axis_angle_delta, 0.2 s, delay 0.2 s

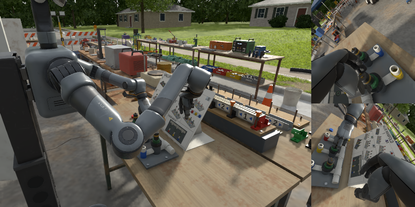R 524 -299 276, -1 0 -100, 42 91 0, 37, tips 16 20 123, 26 74 124, 6 74 125, -13 40 66. L 450 -45 136, 0 2 -100, 1 100 2, 38, tips 17 -20 124, 26 -74 125, 6 -74 125, -13 -40 66. Base. Camera -14 -903 665, 49 78 -39, 85 -53 0

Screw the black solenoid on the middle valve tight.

right position: 0.0 0.0 0.0; rotation: -0.78 -0.60 -0.18 0.1; gripper: 3.8; thumb: -0.1 0.0 0.0; index: 0.0 0.0 0.1; middle: 0.0 0.0 0.0; ring: 0.0 0.0 0.0
left position: -0.1 -0.4 0.1; rotation: -0.02 -0.01 1.00 49.2; thumb: 0.0 0.0 0.0; index: 0.0 0.0 0.0; middle: 0.0 0.0 0.0; ring: 0.0 0.0 0.0
base: 0.0 0.0 0.0
